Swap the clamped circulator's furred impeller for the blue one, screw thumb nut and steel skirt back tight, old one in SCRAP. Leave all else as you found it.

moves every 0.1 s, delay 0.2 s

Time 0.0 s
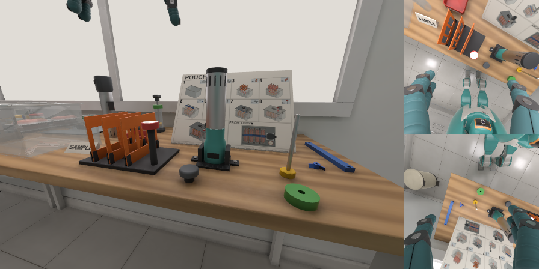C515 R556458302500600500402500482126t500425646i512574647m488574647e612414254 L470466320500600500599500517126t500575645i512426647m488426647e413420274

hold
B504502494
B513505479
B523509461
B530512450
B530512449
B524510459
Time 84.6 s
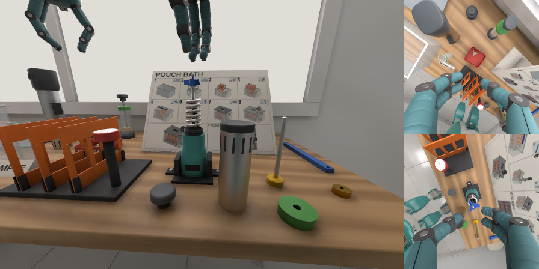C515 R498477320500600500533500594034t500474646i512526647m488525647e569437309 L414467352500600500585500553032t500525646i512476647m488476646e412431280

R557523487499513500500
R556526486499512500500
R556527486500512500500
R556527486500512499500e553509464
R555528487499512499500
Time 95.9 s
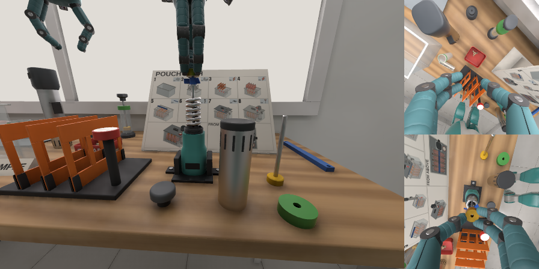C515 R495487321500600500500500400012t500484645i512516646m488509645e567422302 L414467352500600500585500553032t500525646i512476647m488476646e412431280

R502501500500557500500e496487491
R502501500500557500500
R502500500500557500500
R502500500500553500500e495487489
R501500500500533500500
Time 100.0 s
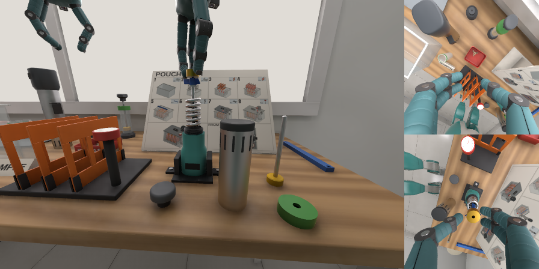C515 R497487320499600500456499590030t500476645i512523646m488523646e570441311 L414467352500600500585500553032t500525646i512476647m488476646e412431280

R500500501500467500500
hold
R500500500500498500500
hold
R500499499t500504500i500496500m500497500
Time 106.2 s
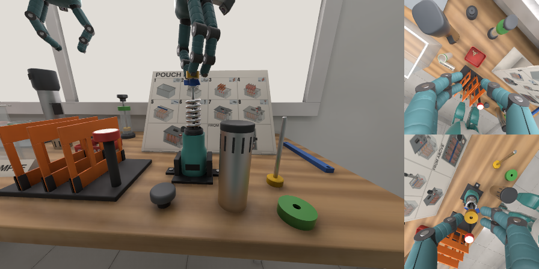C515 R496487321500600500556500417030t500476645i512523647m488523646e569425304 L414467352500600500585500553032t500525646i512476647m488476646e412431280

R500500499500443500500
R501500499500444500500e502510505
R501500499499444500500
R500500499500443500500
R500501499500443500500e499508504
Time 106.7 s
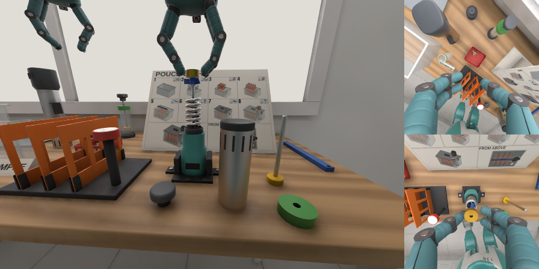C515 R497487320500600500600500507030t500476645i512523647m488523646e570431307 L414467352500600500585500553032t500525646i512476647m488476646e412431280

R501500500500444500500
R501500500500444500500
R501500500500444499500
R501500500500443499500
R501500500499443500500e500508503
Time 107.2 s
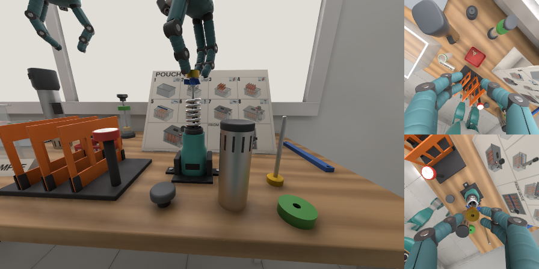C515 R497487320499600500544500590030t500476645i512523647m488523646e570436309 L414467352500600500585500553032t500525646i512476647m488476646e412431280

R501500501499444500500
R501500501500444500500
R500500501500443500500
R500500501500447500500e499506502
R500500501500467500500
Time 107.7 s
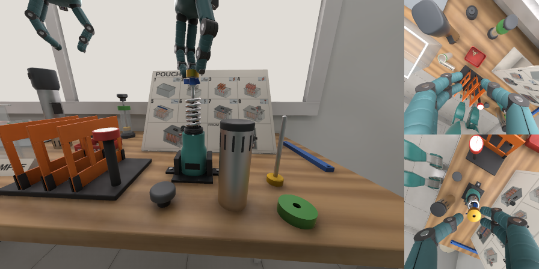C515 R497487320500600500445500583030t500476645i512523647m488523646e570442311 L414467352500600500585500553032t500525646i512476647m488476646e412431280

R500500500500488500500
hold
hold
Rt500503500i500495500m500496500
R499501500500501500500t500504500
R499501500500502500500i500495500
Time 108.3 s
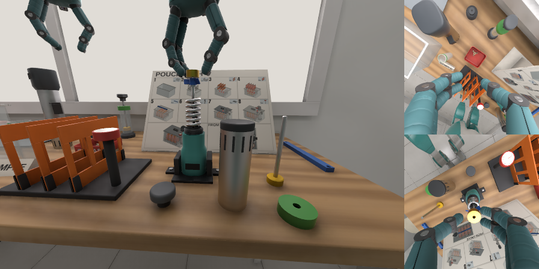C515 R497487320500600500411500546030t500476645i512523647m488523646e570444312 L414467352500600500585500553032t500525646i512476647m488476646e412431280

R500500500500503500500t500504501i500494500m500496501
R500500500500504500500t500504501i500495500m500496501
R500500500500507500500t500504500i500499500m500495500
R501500500500514500500t500506499m500500499
R501500500500522500500t500506499
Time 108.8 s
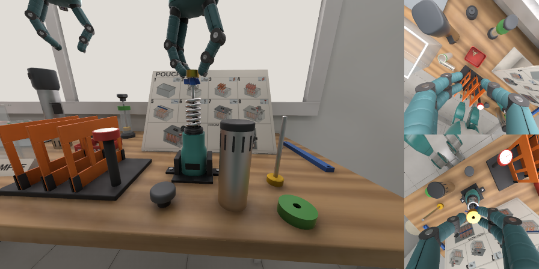C515 R497487321500600500414500551018t500482646i512517647m488518647e570444312 L414467352500600500585500553032t500525646i512476647m488476646e412431280

R500500499500536500500t500504498i500494498m500494498
R500500500500549500500t500507497i500490497m500490497
R500500500500555500500i500489496m500489497e501489496
R500500499500557499500t500509497
R501500499500557500500t500510496i500490497
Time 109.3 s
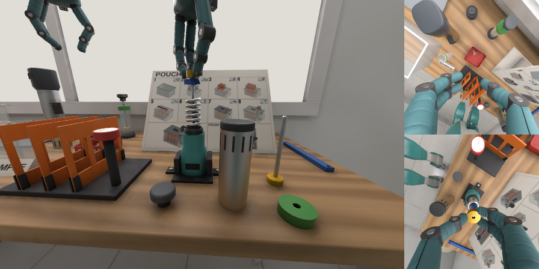C515 R497487320500600500460500592015t500485645i512517647m488516646e570442311 L414467352500600500585500553032t500525646i512476647m488476646e412431280

R501500499500556500500t500512495i500489496m500491497
R501500499500557500500i500488496e500487495
R501500500500557499500
R501500500500556500500
R501500499500556500500
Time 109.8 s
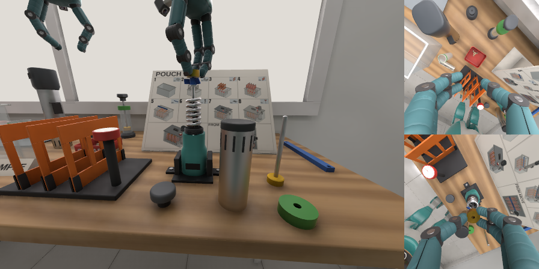C515 R496487320500600500559500581014t500485645i512516647m488515646e570436309 L414467352500600500585500553032t500525646i512476647m488476646e412431280

R501500499500557500500e499487494
R501500499500557500500
R501500499500557500500
R501500500500556500500
R501500500500556500500e497488494
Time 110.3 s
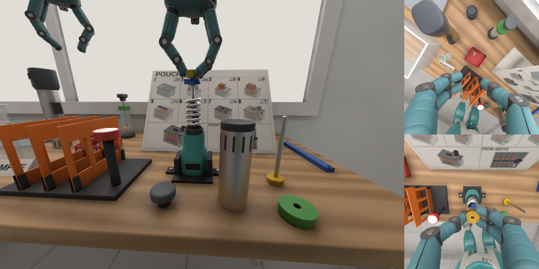C515 R496487321499600500599501489014t500484645i512515646m488514646e570430307 L414467352500600500585500553032t500525646i512476647m488476646e412431280

R501500500500557500500
R501500500500557500500
R501500500500556500500e498487492
R502500500500556500500
R502500500500557500500
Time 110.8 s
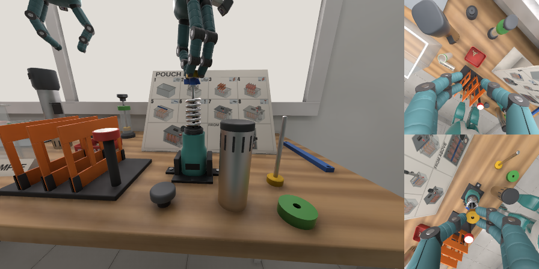C515 R496487321500600501541501409013t500484645i512515646m488515646e569425304 L414467352500600500585500553032t500525646i512476647m488476646e412431280

R502500500500556500500
R502500499500556500500e496486491
R502500499500557500500
R502500499500557500500
R502500499500556501500e495486489
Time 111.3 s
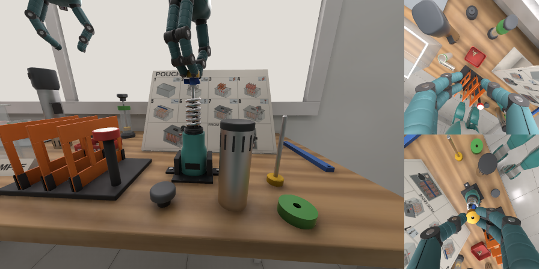C515 R497487321500600500442500419014t500484645i512515646m488515646e567418300 L414467352500600500585500553032t500525646i512476647m488476646e412431280

R502500499500553500500
R502500500500534500500
R501500500
hold
hold
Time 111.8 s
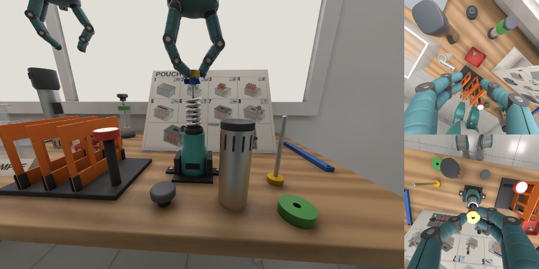C515 R497487321500600500401500487013t500485645i512516647m488515646e565412295 L414467352500600500585500553032t500525646i512476647m488476646e412431280

Rt500506498i500494498m500496499
R501500500500498500500t500499500i500499500m500499500
R501500500500495500500t500498500i500501500m500501500
R501500500500492500500t500497500i500502500m500503500
R500500500500486499500t500496500i500503500m500504500
R500500500500478499500t500494500i500506500m500507500
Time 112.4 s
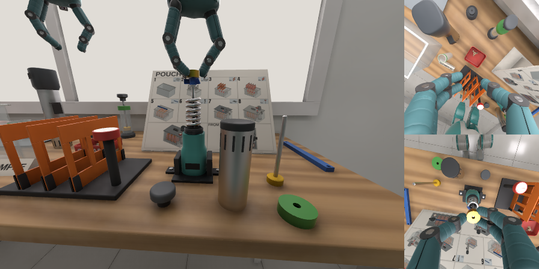C515 R497487321500600500401500483017t500483645i512518647m488517647e565412295 L414467352500600500585500553032t500525646i512476647m488476646e412431280

R499500500500463500500i500505499m500506500
R499500500500451500500t500496500m500505499
R499500500500445500500i500501500m500501500
R499500500500444500500e503511508
R499500500500443500500
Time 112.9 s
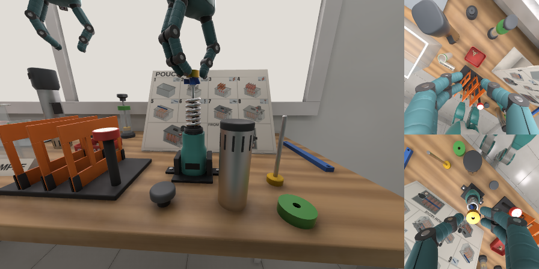C515 R497487321500600500430500428030t500477645i512523646m488524646e566416298 L414467352500600500585500553032t500525646i512476647m488476646e412431280

R498500500500443500500m500499500
R499501500499444499500
R499500499500444499500e501511507
R499500499500443500500
R499500499500443500500
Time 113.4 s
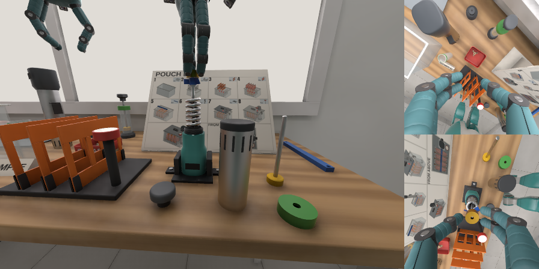C515 R496487321500600500527500404030t500476645i512523647m488523647e568423303 L414467352500600500585500553032t500525646i512476647m488476646e412431280

R500501499500444500500e501509505
R500500499500444500500
R500500499500444500500
R500501499499444499500
R501501499500443499500e500510505
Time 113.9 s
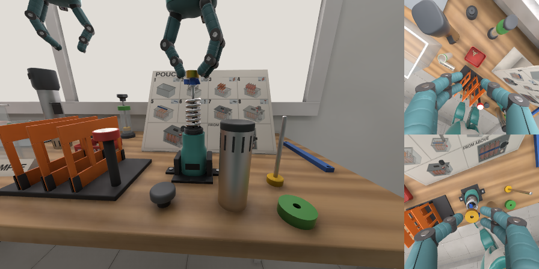C515 R496487321499600500597501475030t500476645i512523647m488523647e569429306 L414467352500600500585500553032t500525646i512476647m488476646e412431280

R501500499500443500500
R501499499500443500500
R501500499500444500500e501510504
R501500499499443500500
R501500500500443500500
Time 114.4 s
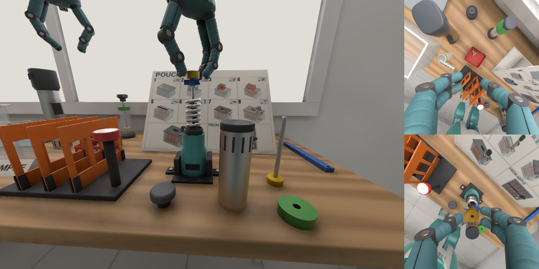C515 R497487320500600500570500571030t500476645i512523647m488523647e570435309 L414467352500600500585500553032t500525646i512476647m488476646e412431280

R501500501500444500500e499507503
R501501500500444499500
R500500501500444500500
R501501501500443500500
R501500501500443500500e498508503
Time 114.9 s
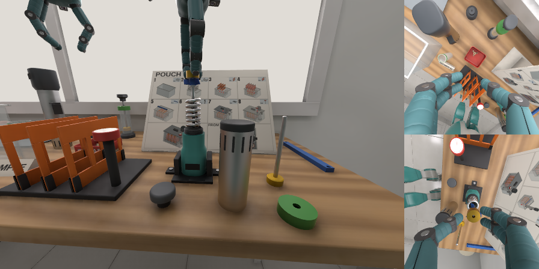C515 R497487320500600500473500596030t500476645i512523647m488523647e570440311 L414467352500600500585500553032t500525646i512476647m488476646e412431280

R500500501500447499500
R500500500500467500500
R500500500500488500500
hold
hold
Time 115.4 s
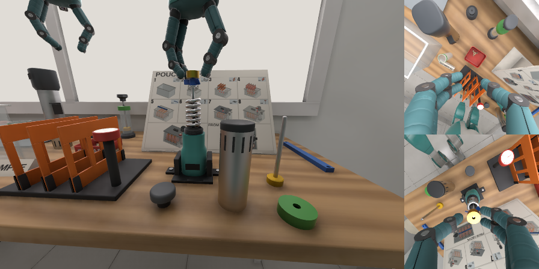C515 R497488320500600500411500546030t500476645i512523647m488523647e570445312 L414467352500600500585500553032t500525646i512476647m488476646e412431280

R500500500499501500500t500504500i500495500m500496500
Rt500505500i500494500m500495500
R500500500500502500500t500505500i500494500m500495500
R500500500500503500500t500505500i500494500m500495500
R500500500500504500500t500505500i500499499m500495500
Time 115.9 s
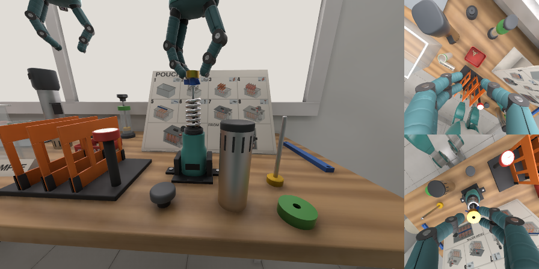C515 R497487321500600500412500547023t500480645i512519647m488520647e569445312 L414467352500600500585500553032t500525646i512476647m488476646e412431280

R501500500500507500500t500505500m500499500
R501500500500514500500t500501500i500497499m500499500
R500500500500522500500t500504498i500493498m500495498
R500500499500536500500t500508496i500489497m500491497e501491497
R500500499500549500500t500509496
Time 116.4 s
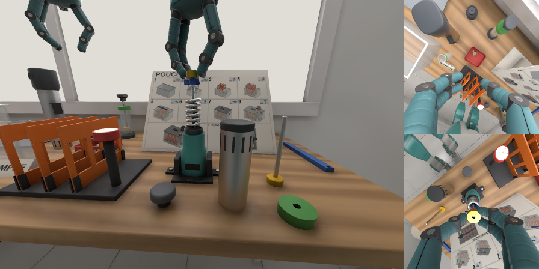C515 R497487321500600500421500561017t500484646i512518647m488518647e570444312 L414467352500600500585500553032t500525646i512476647m488476646e412431280

R500499499500555500500
R500499499500557500500t500509496i500490496m500492497
R501500500500556500500t500510496i500489496e502490496
R501499500500556500500t500511495i500488496m500491497
R501499499500557500500m500492497
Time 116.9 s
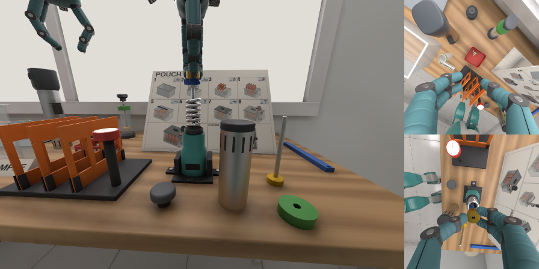C515 R497487320500600499501501600014t500485645i512517647m488516646e570440311 L414467352500600500585500553032t500525646i512476647m488476646e412431280

R501499500500557500500e500488495
R501499500500556500500
R501499499501556500500
R501499500500557500500e500487494
R501499500500557500500
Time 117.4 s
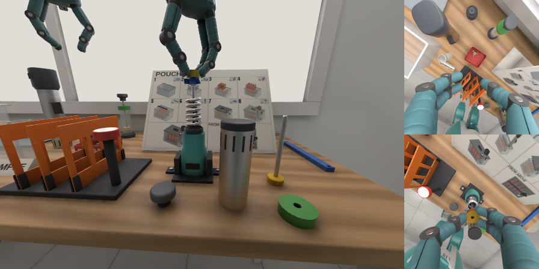C515 R496487320499600500587501550014t500484645i512515646m488514646e570434308 L414467352500600500585500553032t500525646i512476647m488476646e412431280

R501499500500557500500t500513495i500491497m500494498
R501499500500556500500
R501499500500556500500e498488494
R501499500500556500500
R501499500500557500500
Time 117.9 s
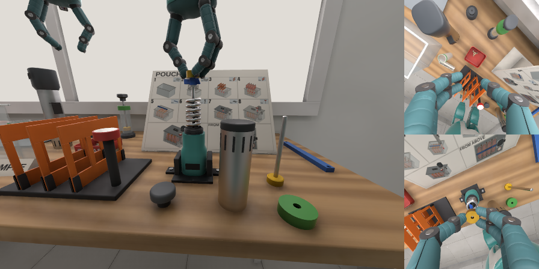C515 R496487321500600500587501450014t500483645i512515646m488514646e569429306 L414467352500600500585500553032t500525646i512476647m488476646e412431280

R502500500500557500500e497486492
R502499500500556500500
R502499500500556500500
R502500500500557500500
R502499500500556500500
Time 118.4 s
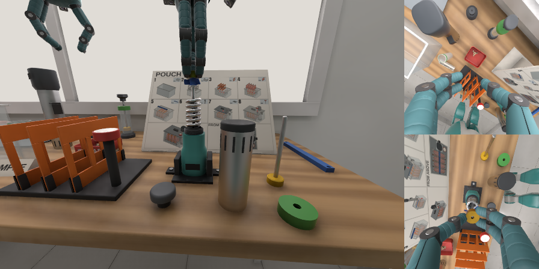C515 R496488321500600500501500400014t500484645i512515646m488514646e568422302 L414467352500600500585500553032t500525646i512476647m488476646e412431280

R502499499500556500500e496485490
R502500499500556500500
R502500499500556500500
R502499499500553500500
R502499499501534500500
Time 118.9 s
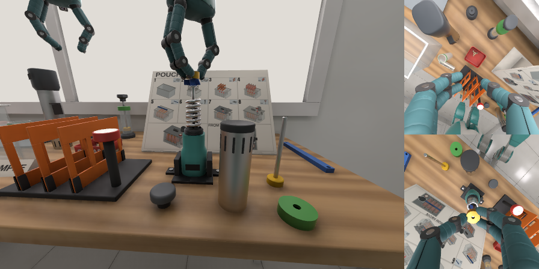C515 R497488321500600500414500449014t500485645i512516647m488515646e566416298 L414467352500600500585500553032t500525646i512476647m488476646e412431280

hold
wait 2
Rt500506498i500494498m500496499
R501500500500498500500t500499500i500499500m500499500
R501500500500495500500t500498500i500501500m500501500
R500500500500492499500t500497500i500503500m500503500
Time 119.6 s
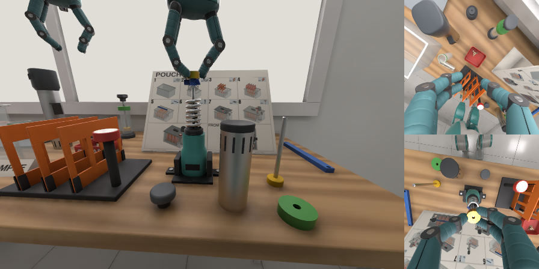C515 R497488321500600500401500487014t500485645i512517647m488516646e565413295 L414467352500600500585500553032t500525646i512476647m488476646e412431280

R500500500500486499500t500497500i500504500m500504500
R500500500499478500500t500494500i500505500m500506500
R500500500499463500500t500494500i500504499m500506499e503507505
R499500500500450500500
R498500500500445500500m500501500
